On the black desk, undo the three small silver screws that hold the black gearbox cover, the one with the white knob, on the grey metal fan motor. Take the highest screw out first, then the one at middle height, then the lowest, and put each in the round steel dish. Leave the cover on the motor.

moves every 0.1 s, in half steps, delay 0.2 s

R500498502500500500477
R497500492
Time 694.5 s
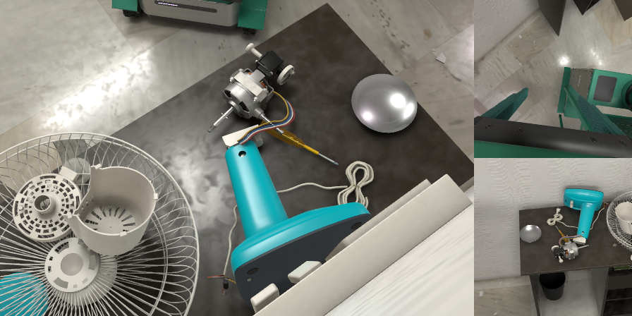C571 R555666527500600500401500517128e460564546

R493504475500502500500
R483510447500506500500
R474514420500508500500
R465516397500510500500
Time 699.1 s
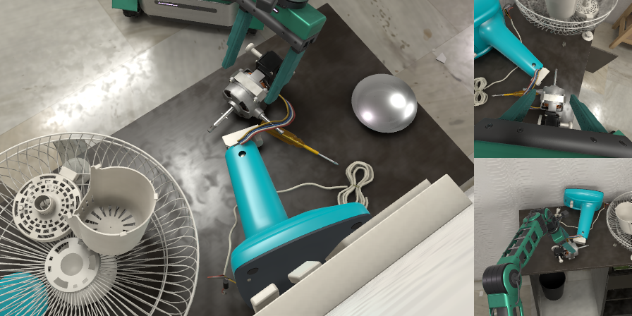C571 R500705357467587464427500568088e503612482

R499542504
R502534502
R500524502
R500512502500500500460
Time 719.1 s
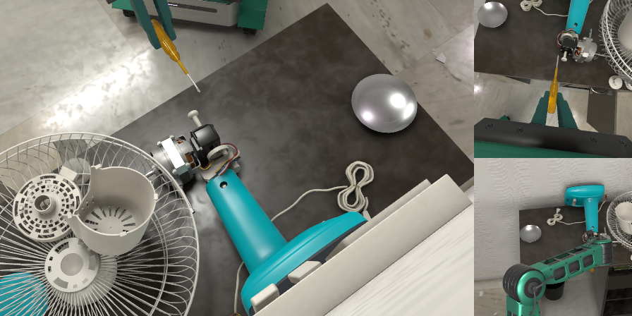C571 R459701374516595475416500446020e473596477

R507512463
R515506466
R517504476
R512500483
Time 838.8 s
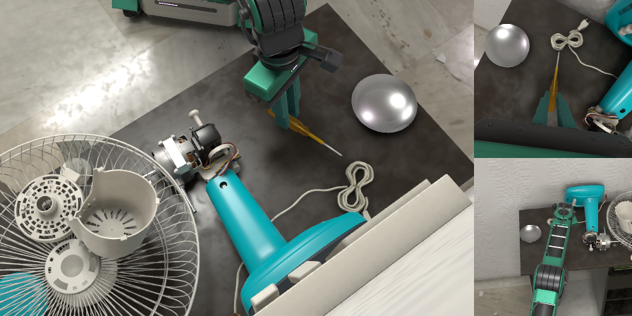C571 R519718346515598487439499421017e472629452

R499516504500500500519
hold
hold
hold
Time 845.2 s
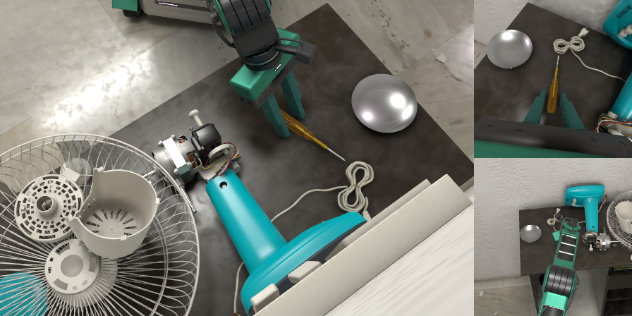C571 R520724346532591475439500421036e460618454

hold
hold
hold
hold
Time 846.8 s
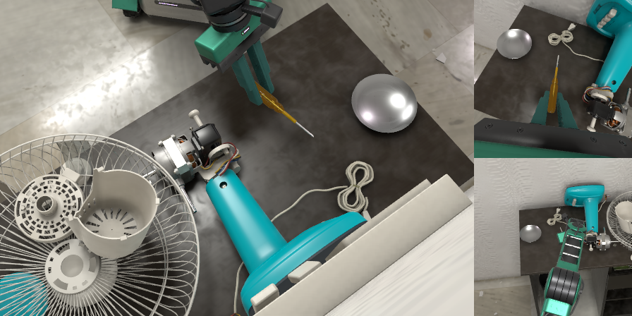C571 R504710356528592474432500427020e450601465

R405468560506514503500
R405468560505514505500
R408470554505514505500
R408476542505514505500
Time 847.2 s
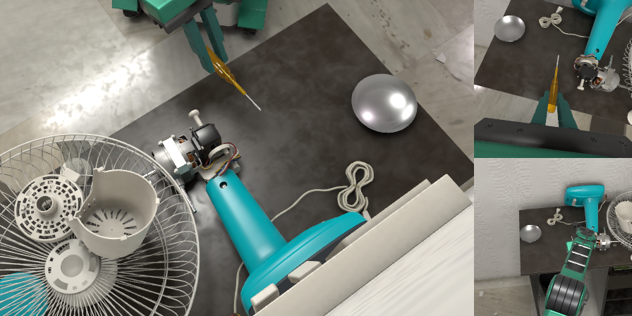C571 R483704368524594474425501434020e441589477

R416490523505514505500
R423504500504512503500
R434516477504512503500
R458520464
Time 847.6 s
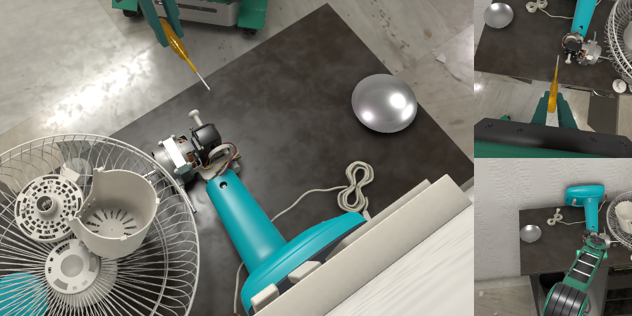C571 R462700376518595475417501444020e435582486

R487516462502506502500
R505510462
R517506464
R515502476
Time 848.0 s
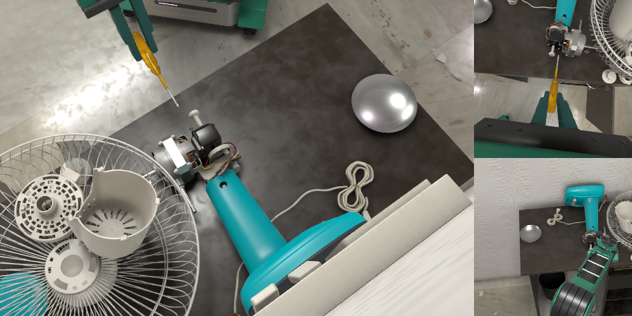C571 R455704368515596477414501448020e434588478

R510502485
R505500493498500500500
hold
hold
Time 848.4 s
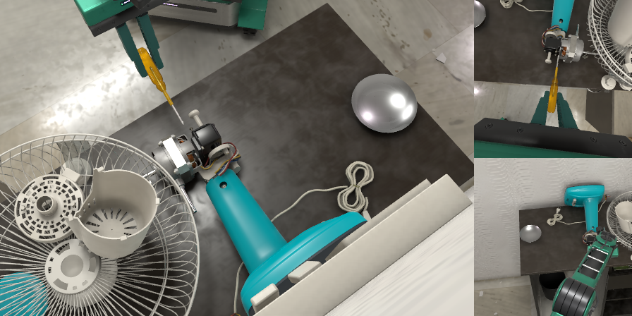C571 R458705363515596476414501448020e435591475

hold
R507498507
R513502510498498502500
R511502506
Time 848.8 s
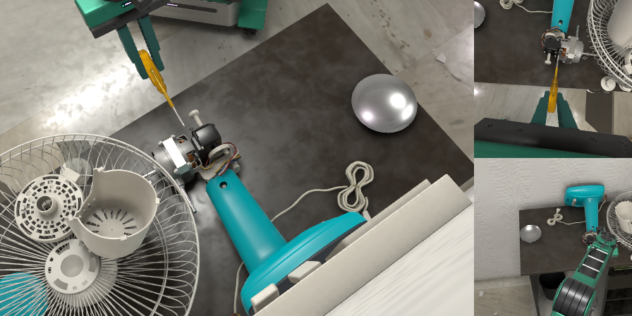C571 R458705363515596476414500448020e435590475

R506500501500500500500
hold
hold
hold
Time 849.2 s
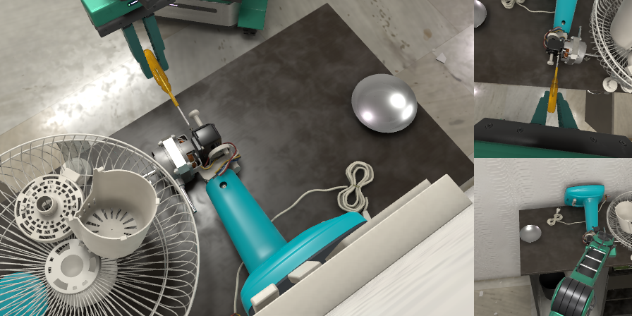C571 R460706364515596475415500448020e436590476

hold
hold
hold
hold
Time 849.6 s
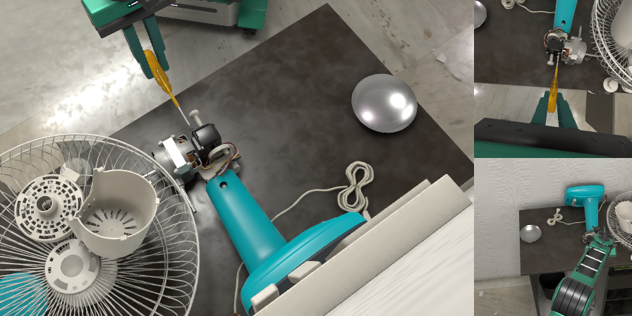C571 R460706364515596476415500448020e436590475

hold
R502498502
R502500502
R502500500
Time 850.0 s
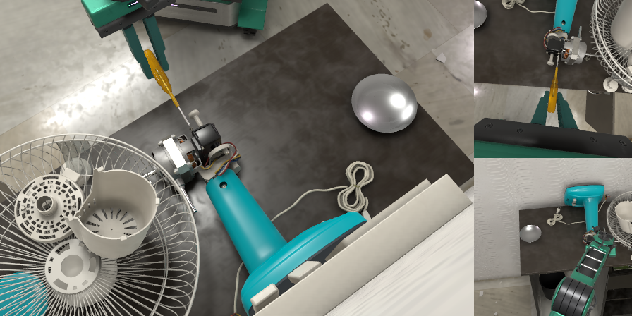C571 R460706364515596476415500448020e436590475

R502500498
R504498499
R504498499
R504498497
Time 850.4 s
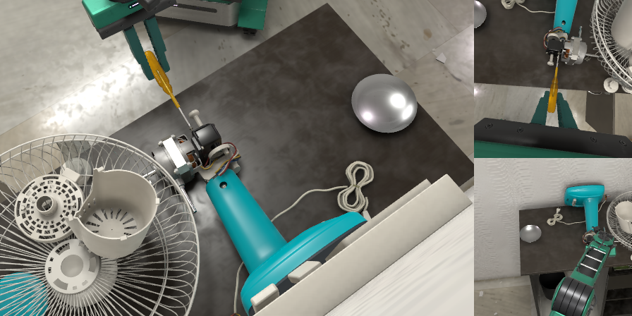C571 R460706363515596476415500448020e437591475

R504498497
hold
hold
R504498499490498513500
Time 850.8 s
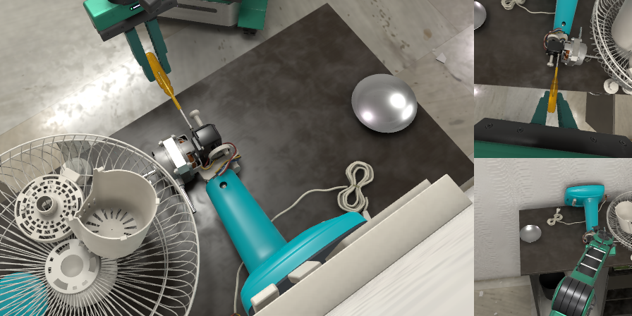C571 R461706363515596476415500448020e437591474

R504498497482496526500
R506496497474496541500
R503496496467492552500
R503496496464490560500
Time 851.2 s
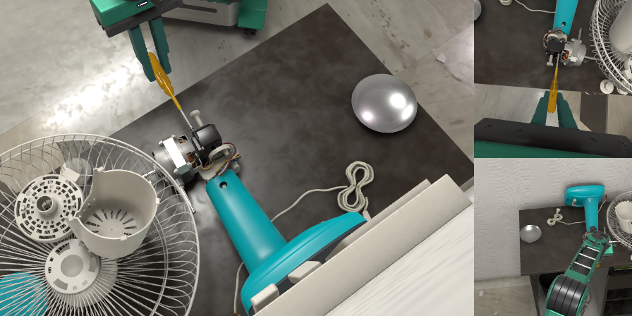C571 R461706362503595469416486447020e447588478

R503496496464488562500
R503496496461488563500
R503496496464490562500
R502494498464490560500
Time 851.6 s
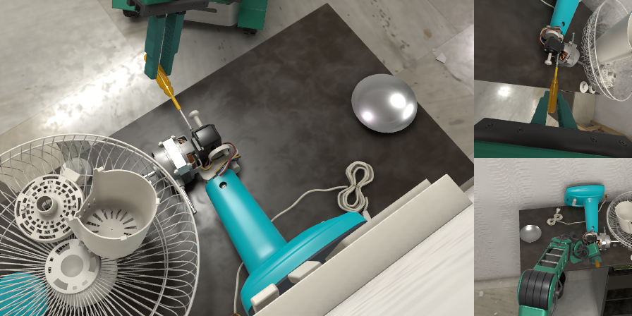C571 R460706362469578446435441452020e470590483

R502494498466490562500
R504494497463490564500
R502496498464490560500
R502496498471492551500
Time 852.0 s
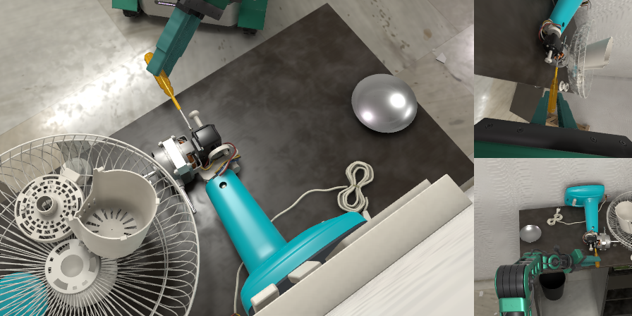C571 R460705362446542427471409469020e494606480

R502494498481494538500
R504496499489496521500
hold
hold
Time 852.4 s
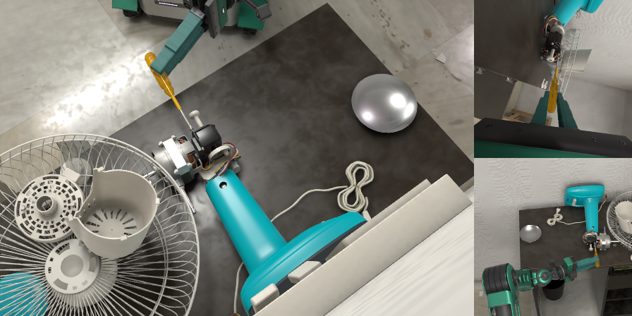C571 R460705362442510419502401486020e508624477

hold
R500496502
R495496505500498498500
R495496507506500487500
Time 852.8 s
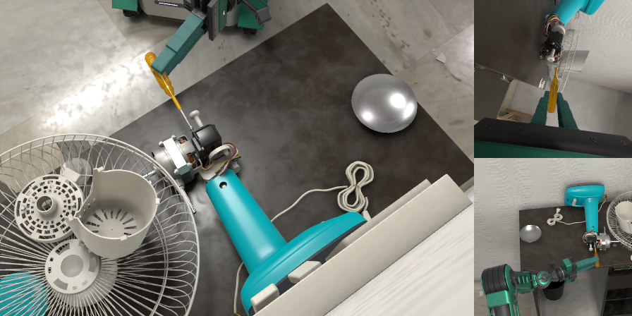C571 R460705362442509419504401487020e509624477

R497498508516504474500
R499500506528508457500
R499500504534508444500
R501498504539508437500
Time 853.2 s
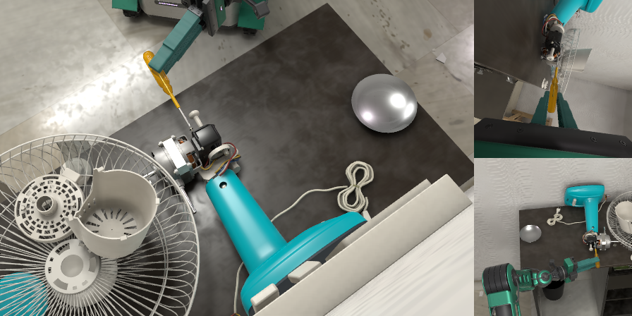C571 R459705363443518420494402482020e504617478

R503500504539508435500
R504498503539508435500
R504498503539508435500
R504498503539508433500
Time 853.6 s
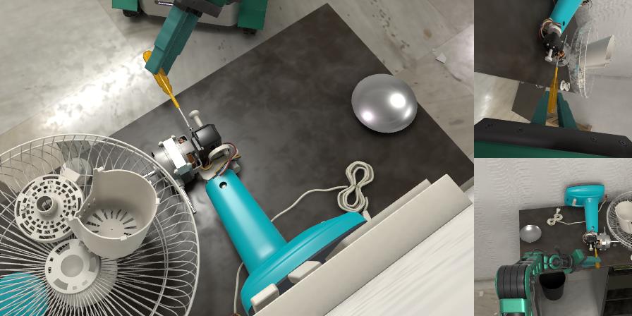C571 R459706363454560434454421461020e480594483

R503500504539508435500
R501500504539508435500
R501500504539508433500
R499500504539508433500
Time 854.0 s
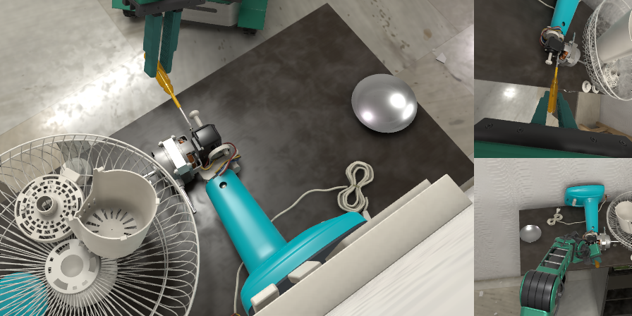C571 R461706363490591460421469448020e450587480

R499498504539508433500
R499500504539510433500
R499500504539510435500
R498500502537510436500
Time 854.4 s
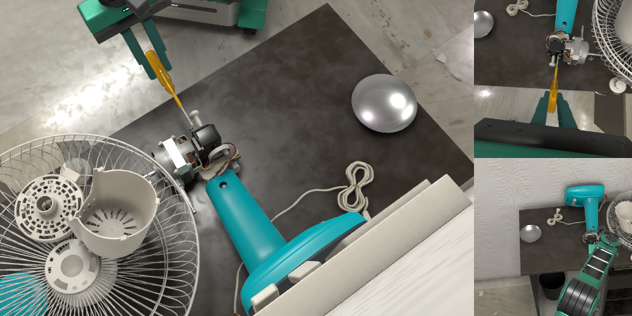C571 R461706363533593486415523452020e421600468

R498500502537510436500
R499500504537510436500
R499500504536510438500
R499500504536510438500
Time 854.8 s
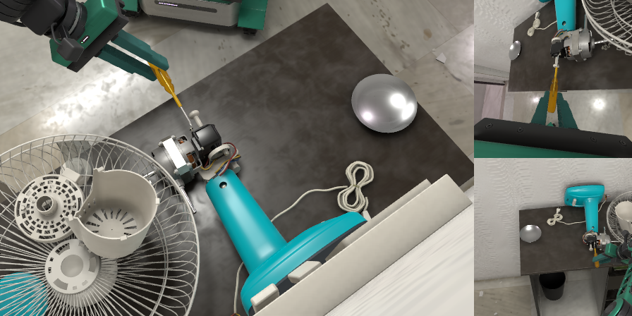C571 R462705364566575503430563467020e398621459

R501500504536508438500
R500502502537510434500
R501500504539510435500
R501500504536510440500
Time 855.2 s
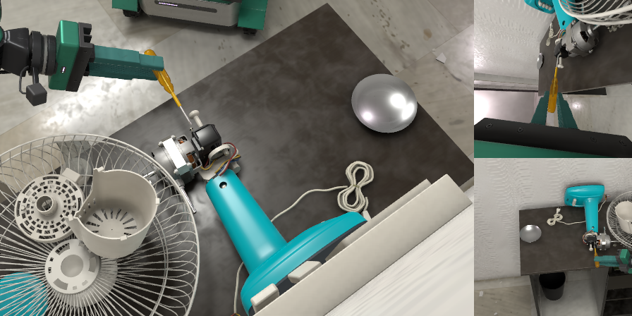C571 R462704364593533514467594494020e377668455

R501500504528508453500
R503500504518504468500
hold
R504500503503500496500
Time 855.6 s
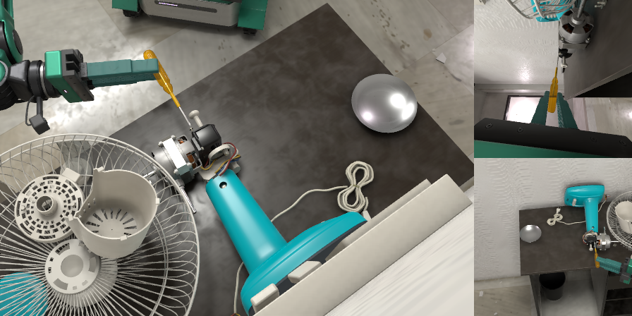C571 R461704364599497511501599516020e374691457

hold
hold
R501496504
hold
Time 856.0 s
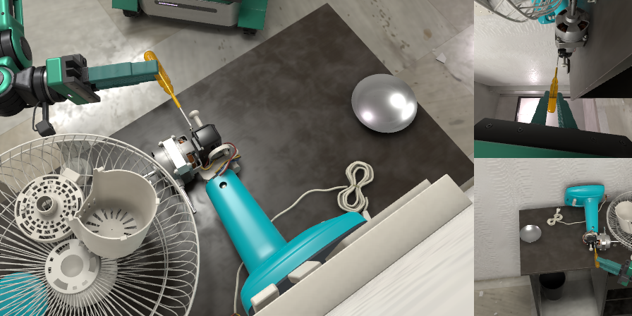C571 R462705364599490511508598519020e375697457

hold
R500498502
hold
R502496502
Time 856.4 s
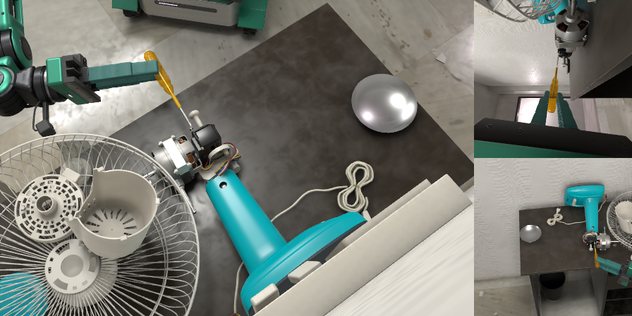C571 R462705364599490511508598520020e375697457

R504496501
R504498497
R504498497
hold
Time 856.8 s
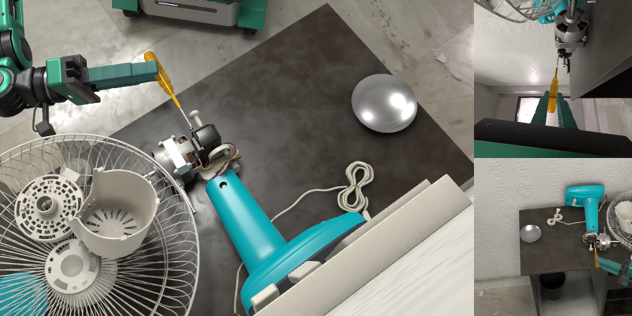C571 R462705363599490511508598519020e377697457

hold
hold
R499496508
R496496514
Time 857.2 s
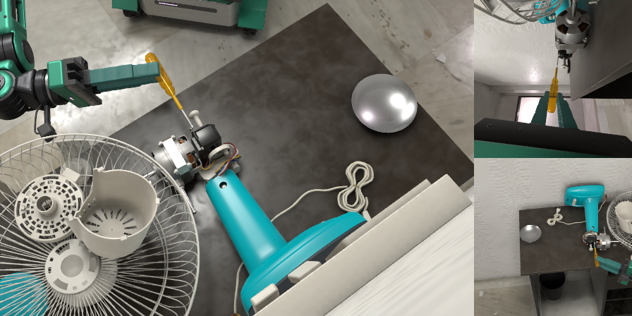C571 R462705363599489511508598519020e377697456

R494496511
R497498506
R500498502
hold
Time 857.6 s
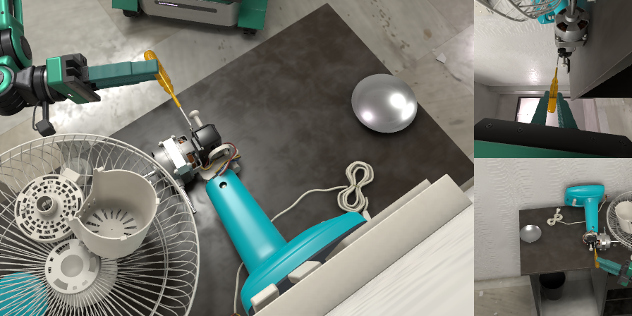C571 R461705364599490510508598520020e375696458

hold
hold
hold
hold
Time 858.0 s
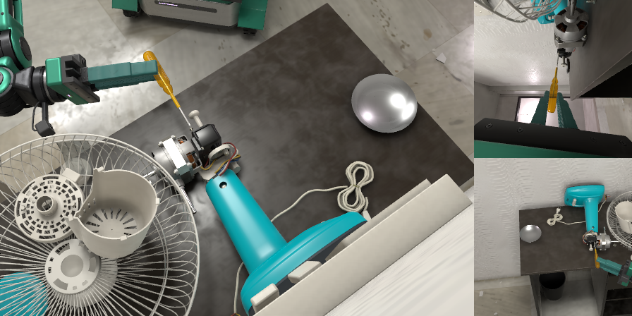C571 R461705364599490511508598520020e375697458

hold
hold
hold
hold
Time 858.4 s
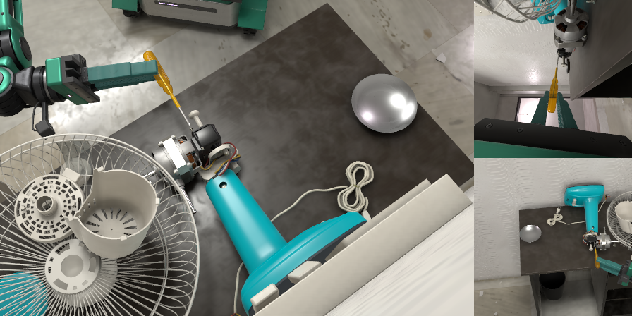C571 R461705364599490511508598520020e375697458

R502496502
R502496500
hold
R502498500
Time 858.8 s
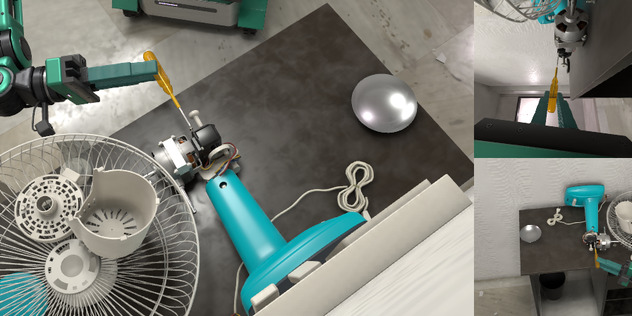C571 R461705363599490511508598520020e375697457

R504498499
R504498497
R504496499
R504496501500502498500
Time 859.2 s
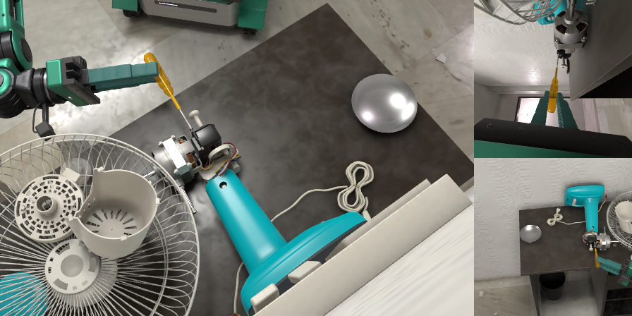C571 R462705363599490511508598520020e376697457

hold
hold
R506496499492500513500
R504498499482498528500
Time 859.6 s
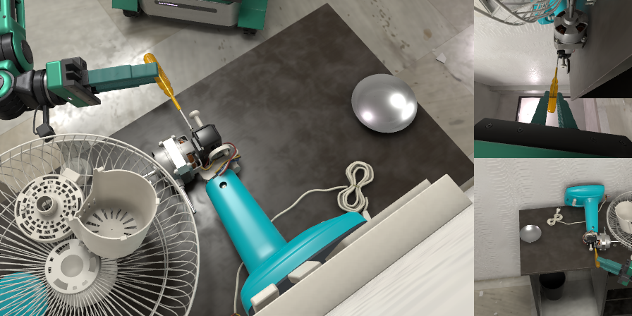C571 R461705363599489511509598520020e377698457

R506498499472496545500
R504498499464494558500
R504496497461494563500
R504496497461492563500
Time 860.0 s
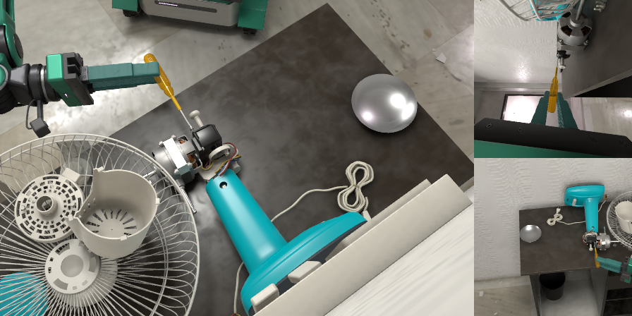C571 R462706363599508514491599509020e377684454

R504498497462492562500
R504498497462492560500
R504498497462492560500
R504498497464492560500
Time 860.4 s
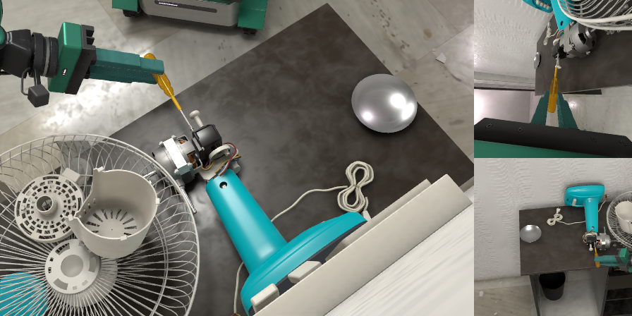C571 R461706363581558510445581479020e389637456

R504498497464492560500
R503498496462490562500
R503496494459490565500e661408535
R503494494459490565500e648430538
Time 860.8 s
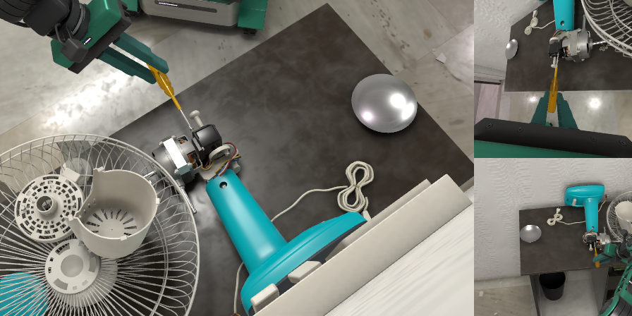C571 R461706363550587496420544459020e416605464

R501496494462490562500e633456534
R501496494462488562500
R503494494459488563500
R503494496459488565500
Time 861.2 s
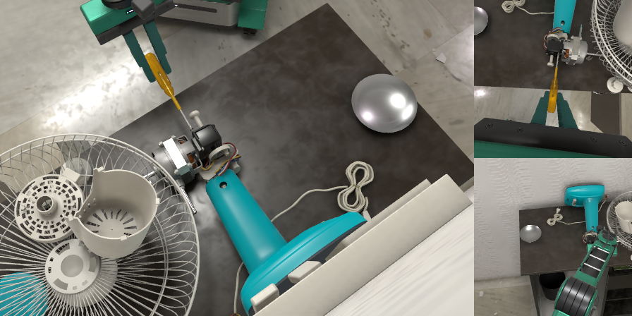C571 R461707362514596476414499449020e438591474

R503494496459488565500
R503494496461488565500
R504492497461488565500
R504494497461488563500
